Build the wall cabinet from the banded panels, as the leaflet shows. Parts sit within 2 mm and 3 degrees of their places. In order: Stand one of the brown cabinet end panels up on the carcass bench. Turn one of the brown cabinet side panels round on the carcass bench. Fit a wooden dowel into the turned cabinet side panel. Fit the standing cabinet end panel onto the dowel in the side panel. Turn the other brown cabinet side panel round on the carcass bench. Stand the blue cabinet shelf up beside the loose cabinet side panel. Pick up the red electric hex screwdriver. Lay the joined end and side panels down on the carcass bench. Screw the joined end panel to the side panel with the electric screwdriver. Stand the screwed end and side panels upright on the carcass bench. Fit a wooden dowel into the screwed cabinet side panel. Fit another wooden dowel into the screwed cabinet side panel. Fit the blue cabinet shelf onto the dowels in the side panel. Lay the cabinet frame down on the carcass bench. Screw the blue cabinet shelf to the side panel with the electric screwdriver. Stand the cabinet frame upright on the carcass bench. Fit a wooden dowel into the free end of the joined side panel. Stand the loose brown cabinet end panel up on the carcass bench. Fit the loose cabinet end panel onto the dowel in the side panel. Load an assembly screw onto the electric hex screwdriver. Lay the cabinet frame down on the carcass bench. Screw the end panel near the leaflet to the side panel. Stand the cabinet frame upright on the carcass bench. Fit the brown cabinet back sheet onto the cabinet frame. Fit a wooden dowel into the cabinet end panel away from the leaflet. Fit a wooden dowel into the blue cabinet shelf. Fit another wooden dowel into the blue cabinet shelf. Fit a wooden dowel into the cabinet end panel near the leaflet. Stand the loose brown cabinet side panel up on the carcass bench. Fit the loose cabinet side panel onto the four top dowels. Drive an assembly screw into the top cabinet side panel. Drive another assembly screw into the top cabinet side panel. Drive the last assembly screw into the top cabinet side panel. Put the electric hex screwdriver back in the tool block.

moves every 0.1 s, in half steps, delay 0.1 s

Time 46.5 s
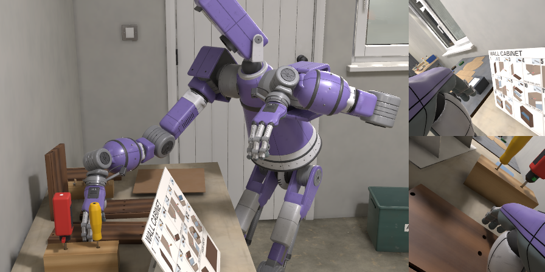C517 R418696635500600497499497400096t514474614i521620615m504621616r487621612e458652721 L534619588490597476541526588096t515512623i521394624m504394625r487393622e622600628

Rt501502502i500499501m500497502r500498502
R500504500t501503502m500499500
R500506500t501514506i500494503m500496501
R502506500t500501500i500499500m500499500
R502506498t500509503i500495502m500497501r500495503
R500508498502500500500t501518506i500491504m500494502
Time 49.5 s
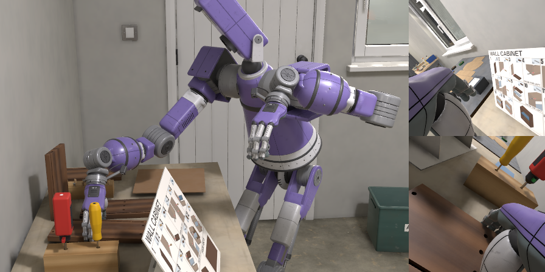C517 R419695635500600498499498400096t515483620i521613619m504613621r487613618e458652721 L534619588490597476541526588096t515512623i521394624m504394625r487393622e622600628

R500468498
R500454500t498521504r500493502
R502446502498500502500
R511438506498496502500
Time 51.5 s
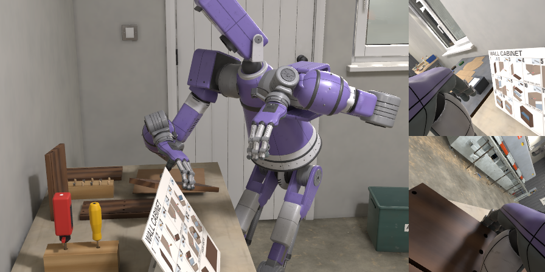C517 R477669661490594468575486436096t515483620i521614619m504613621r487613618e464667750 L534619588490597476541526588096t515512623i521394624m504394625r487393622e622600628

R533512500514466500500m500495501r500491503
R531512499514466500500
R528510501512466500500
R528510501512466500500
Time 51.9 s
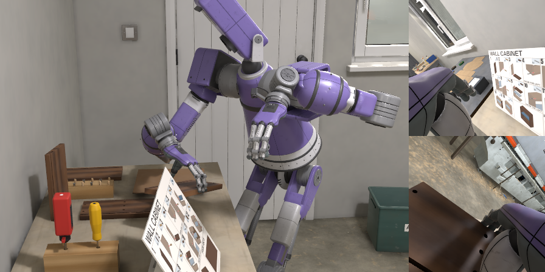C517 R484672661497597476590492456096t515483620i521614619m504613620r487613619e462664743 L534619588490597476541526588096t515512623i521394624m504394625r487393622e622600628

R531512499514468502500
R531512499514468502500
R531510499512466500500e491480462
R531512499512466500500e484472463
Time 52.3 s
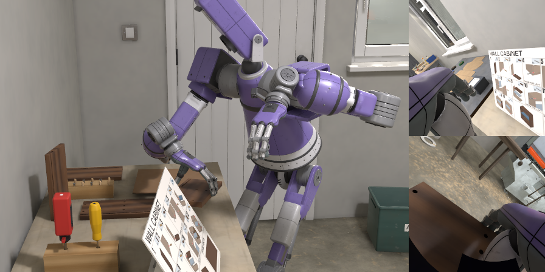C517 R491675662501599485598496480096t515483620i521614619m504613620r487613619e461662734 L534619588490597476541526588096t515512623i521394624m504394625r487393622e622600628

R531514499514468502500r501490503e484468463
R531524499514468502500e488472463
R526536501512470500500e497480469
R518552499508480499500e507496485
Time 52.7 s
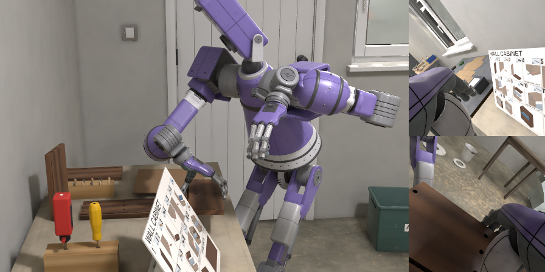C517 R498680662502600496600499506096t515483620i521614619m504613620r487613619e458655725 L534619588490597476540526588096t515512623i521394624m504394625r487393622e622600628

R510562500502490500500
R504556501500496500500
R500538500
R500518500
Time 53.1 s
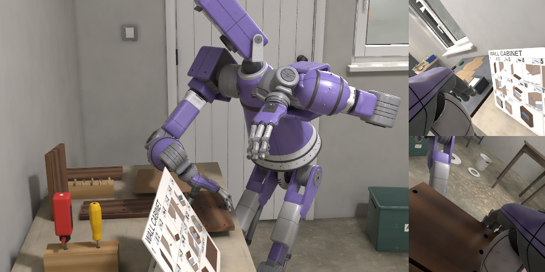C517 R501692662502600500599498516096t515483620i521614619m504613620r487613619e460656724 L534619588490597476541526588096t515512623i521394624m504394625r487393622e622600628

hold
hold
hold
R500500500
R500504500
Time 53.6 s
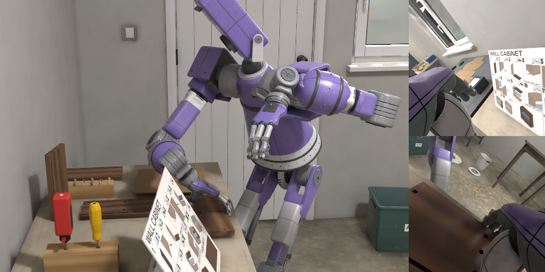C517 R501695662502600500599498516096t515483620i521614619m504613620r487613619e461657724 L534619588490597476541526588096t515512623i521394624m504394625r487393622e622600628

R500506500t497521504i500488504m501495501
R500506500
R500506500
R500508500
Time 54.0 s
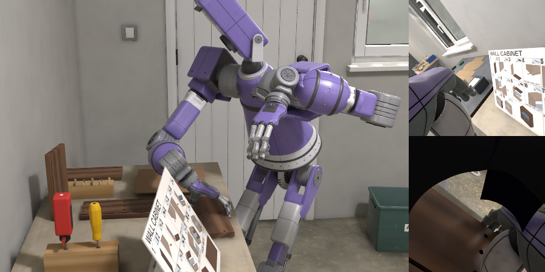C517 R501696662502600500599498516096t515483620i521614619m504613620r487613619e461657725 L534619588490597476541526588096t515512623i521394624m504394625r487393622e622600628

R500508500502500498500
R500498500500500500500
hold
hold
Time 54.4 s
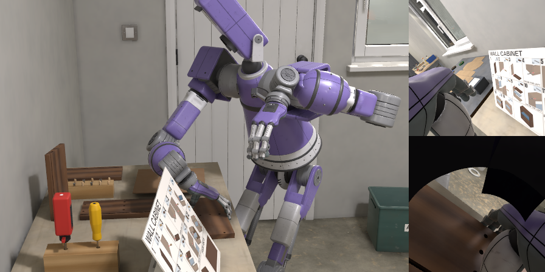C517 R501697662502600500599498516096t515483620i521614619m504613620r487613619e462657725 L534619588490597476541526588096t515512623i521394624m504394625r487393622e622600628

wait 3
Rt498520504i500489504
R500500500502500500500t499509502i500495502m500498500r500495502
Rt500499500i500501500m500501500r500501500
Rt500499499i500501499m500501499r500501499
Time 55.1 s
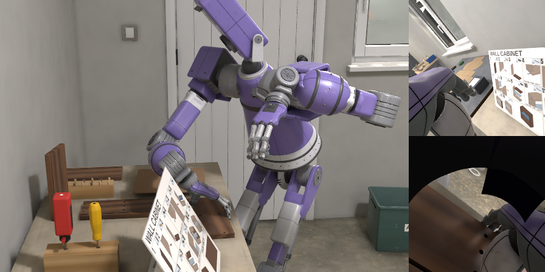C517 R501697662502600501599498516096t515483620i521614619m504614620r487613619e462657725 L534619588490597476541526588096t515512623i521394624m504394625r487393622e622600628

Rt499498499i500501499m500501499r500501499
Rt498498499i500502498m500502498r500502498
Rt500497499i500503498m500503498r500503498
Rt501493496i500504497m500505497r500508494
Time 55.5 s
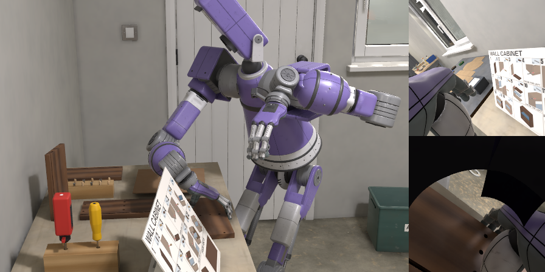C517 R501697662502600501599498516096t514480618i521617617m504616618r487615617e462657724 L534619588490597476541526588096t515512623i521394624m504394625r487393622e622600628

Rt502494496i500503498r500506495
Rt499496497m500503499r500504497
Rt500498499
hold
hold
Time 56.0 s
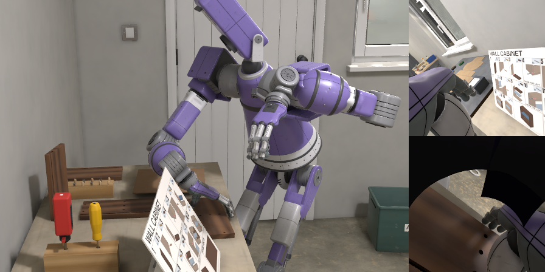C517 R501697662502600501599498516096t515473614i521620615m504621616r487622612e462657724 L534619588490597476541526588096t515512623i521394624m504394625r487393622e622600628

hold
Lr500502501
Li501500500m501500500r500525500
Li502500500m502500500r501555484
Li502500500r502558458
Lr502536446
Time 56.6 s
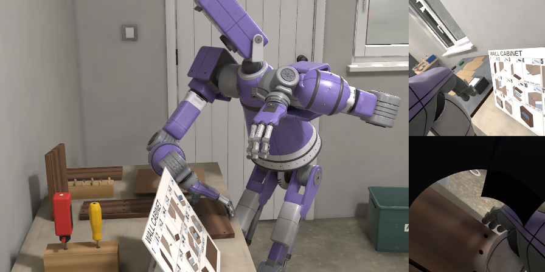C517 R501697662502600501599498516096t515473614i521620615m504621616r487622612e462657724 L534619588490597476541526588096t515512623i522395624m505394625r488424620e622600628

Lr501510465
Lr501501485
Lr501501496
R500496500 L496500501t500497501i501506501m500503500
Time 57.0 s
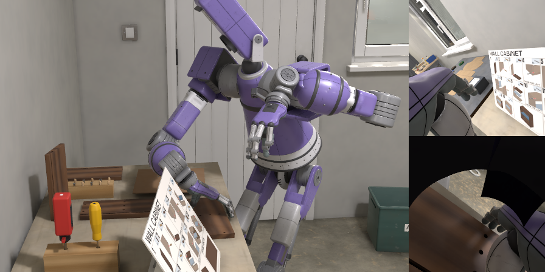C517 R501697662502600501599498516096t515473614i521620615m504621616r487622612e462657724 L534619588490597476541526588096t515512623i523394624m506394625r490459568e622600628

R500476500 L479502506502504498500t500491501i501512501m500509500r500500499
R498454502498502500500 L457504515502508498500t500488501i500514501m500512500
R491440505498508500500 L431506522502510498500t500488500i500512500m500512500
R481432507498516498500 L412508529505512497500t500489500i500511500m500512500
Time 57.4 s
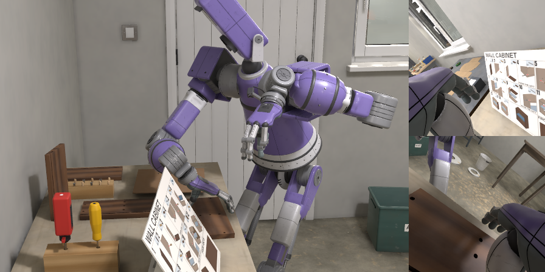C517 R501692662502600500599498516096t515473614i521620615m504621616r487622612e460656724 L530619590490597477543525587084t515504624i524406626m506402625r490460566e618600625

R468446509496526497500 L403510532505514495500t500487500i500511500m500512500
R459462513496534497500 L401510533505516495500t500486500i500511500m500512500e410496472
R459468515496536497500 L399508533505516497500t500488500i500512500m500512500e410496478
R459470515496536497500 L401508533505516497500t500490500i500512500m500512500e411498484
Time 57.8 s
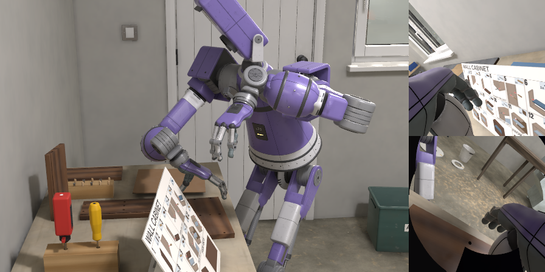C517 R494680664503600497600497497096t515473614i521620615m504621616r487622612e455654730 L509621597491598482553520582054t515488624i524421626m506418625r490460566e599600618

R457470515496536497500 L403510532507516497500t500491500i500513500m500512500e412500491
R457470515496536499500 L403508532507516497500t500491500i500506500m501512500e407496498
R457470515496536499500 L401508533505516497500t500490500i500506500m501505500e406494504
R459470513496536497500 L403508532505516497500t500496500m500505500
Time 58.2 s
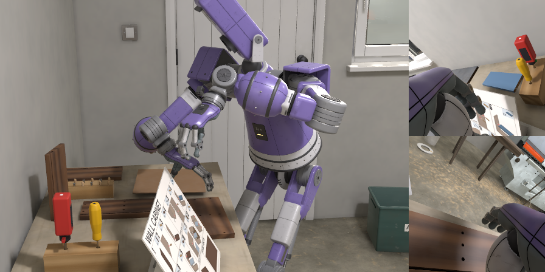C517 R485673667503600493595495469096t515473614i521620615m504621616r487622612e450654741 L487623604492599488563514576027t515476624i524435626m506433626r490460566e578599616

R457468515496538497500 L401510533505516497500t500496500
R457470515496536497500 L401510531505514497500t500496499i499503499m500503499
R459470515496534499500 L403510532505514497500t501487496i499506497m500506497r500500497
R459470513496536499500 L405510532505516497500t500497499i500501499m500502499r500500499
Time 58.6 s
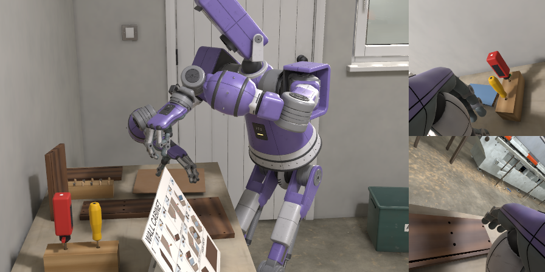C517 R475666670502599489583492444096t515473614i521620615m504621616r487622612e447652752 L465625611495600493572509569016t515469624i524439626m506438625r490460566e558599619

R459470513496536497500 L410508529505514497500t500502501i501497501m500499501r500500501e418492538
R457470515496536497500 L416506528504514499500m500497502e426488540
R459470515496536499500 L440504520502510500500i500498501r500500501
R459468513494536499500 L461504511502506500500
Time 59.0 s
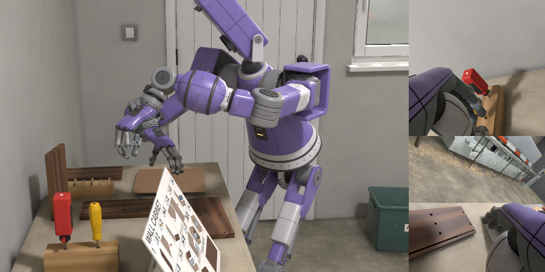C517 R466659673500599486564489424096t515473614i521620615m504621616r487622612e445649760 L445627618497600497580504560013t515467624i524439625m506439625r490460566e539598628

R459470513496536497500 L483502505
R459470515496536497500 L496500501
R457470515496536499500
R457468515496536499500
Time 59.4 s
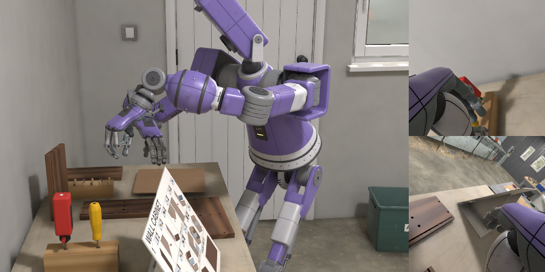C517 R457652676497599483540486410096t515473614i521620615m504621616r487622612e443646768 L440628620497600498581503558014t515468624i524438626m506438625r490460566e535597631

R457468513496538499500
R457470513496538499500
R459470513496536497500
R459468515496536497500e498492510
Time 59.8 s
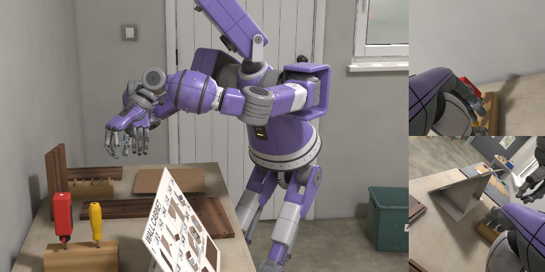C517 R447646679493598481513482402096t515473614i521620615m504621616r487622612e442643773 L440628620497600498581503558014t515468624i524438626m506438625r490460566e535597631

R459470513496534499500
R457470513496536499500
R457468513496538499500
R459468515496538499500
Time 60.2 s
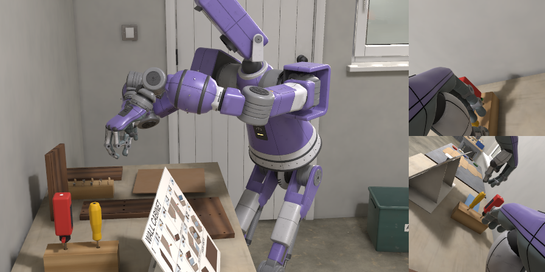C517 R437639682490598481486479403096t515473614i521620615m504621616r487622612e442641775 L440628620497600498581503558014t515468624i524438626m506438625r490460566e535597631

R459470515496536499500
R459470513496536499500
R459470513496536497500
R459470513496536497500
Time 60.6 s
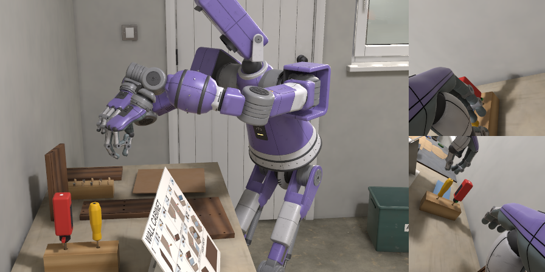C517 R428632685485597481458477412096t515473614i521620615m504621616r487622612e440637774 L440628620497600498581503558014t515468624i524438626m506438625r490460566e535597631

R457468513496536499500
R457468513496536499500
R457470513496536499500
R461472511498534500500
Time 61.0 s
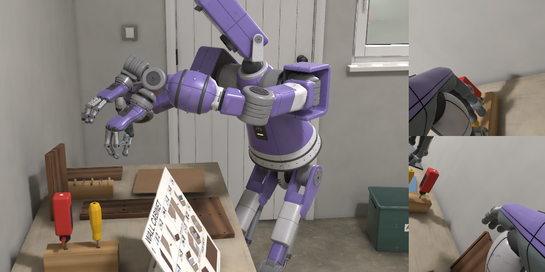C517 R418625688482597482435475428096t515473614i521620615m504621616r487622612e437634771 L440628620497600498581503558014t515468624i524438626m506438625r490460566e535597631

R470478509498526500500
R481484507498518500500
R489492504498510500500
hold
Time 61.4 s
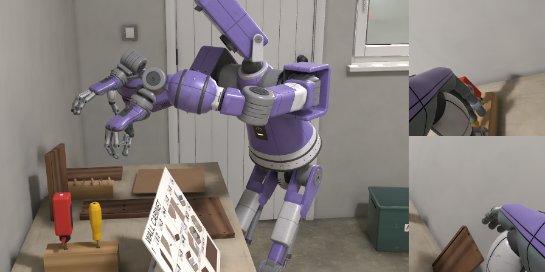C517 R411620691480597485422474443096t515473614i521620615m504621616r487622612e435631767 L440628620497600498581503558014t515468624i524438626m506438625r490460566e535597631

hold
hold
B499500496
B495500485
B490499470
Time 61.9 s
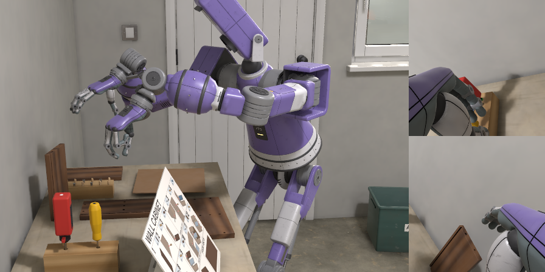C517 R411619691479597484421474445096t515473614i521620615m504621616r487622612e435631767 L439628621497600498581503558014t515468624i524438626m506438625r490460566e534597631

B485499457
R501498504500500500500 B481499446
B479499437
B477499430
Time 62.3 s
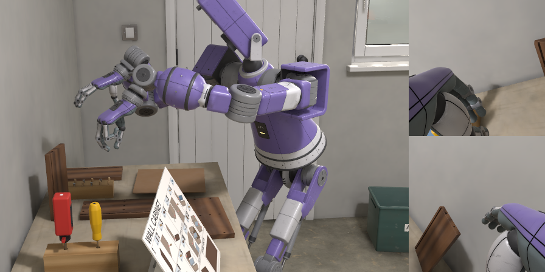C517 R410619714478597487415474455096t515473614i521620615m504621616r487622612e443631786 L429628640497600499588503548014t515468624i524438626m506438625r490460566e525597639

B476499429
B476499429
B478499433
B480499440
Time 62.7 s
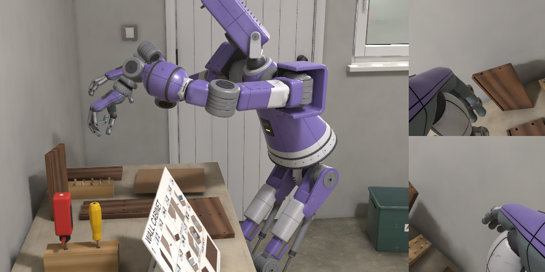C517 R415619754475597492407474474096t515473614i521620615m504621616r487622612e462631817 L418628678497600499596503528014t515468624i524438626m506438625r490460566e511597656

B483500451
B488500464
B493499477
hold
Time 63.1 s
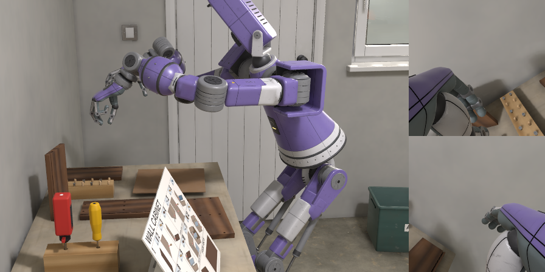C517 R424619782474597496404474489096t515473614i521620615m504621616r487622612e481631837 L415627706497600500599503512014t515468624i524438626m506438625r490460566e503597670

hold
hold
hold
hold
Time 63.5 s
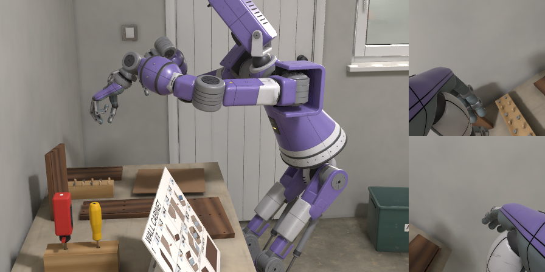C517 R424619784474597497404474491096t515473614i521620615m504621616r487622612e482631838 L414628708497600500599503511014t515468624i524438626m506438625r490460566e502597671

hold
hold
L500504500
R501498504 L500518500
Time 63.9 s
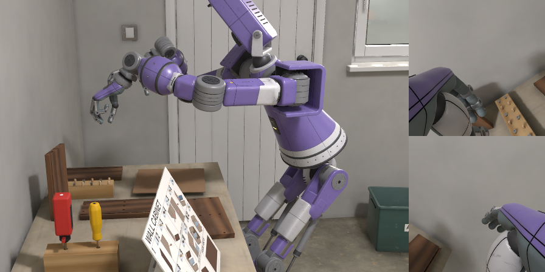C517 R424619784474597497404474491096t515473614i521620615m504621616r487622612e482631838 L415628708497600500599503511014t515468624i524438626m506438625r490460566e502597671

R502496506502502499500 L501538502
L499562503
L499582503
L499592503500502500500
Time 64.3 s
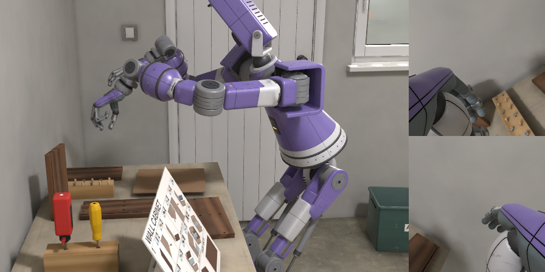C517 R425619785475597498404474491096t515473614i521620615m504621616r487622612e482630839 L415636709497600500599503511014t515468624i524438626m506438625r490460566e503602670

L499596503e506546498
L499594503e503542503
L501594502e506546504
L501590502e506546506
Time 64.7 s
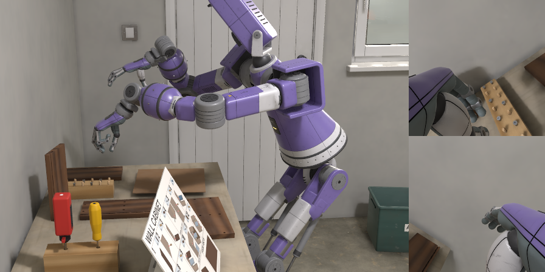C517 R425619785475597498404475491096t515473614i521620615m504621616r487622612e482630839 L414657709497600500599503510014t515468624i524438626m506438625r490460566e504612670

L499578503e505538509
L499560503
L501540502
L500518500
